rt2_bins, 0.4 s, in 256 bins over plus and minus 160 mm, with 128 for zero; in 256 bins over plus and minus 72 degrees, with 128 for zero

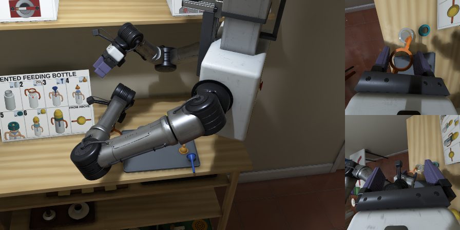R 495 27 452, 49 61 -62, 50 -78 -37, 94. L 456 87 233, 42 14 -90, 18 -98 -7, 56. Base. Camera -95 1052 1253, 21 -72 -66, -95 -32 5

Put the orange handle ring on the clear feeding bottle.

0 128 128 128 128 128 128 0 162 126 115 124 115 156 127 128 128 128
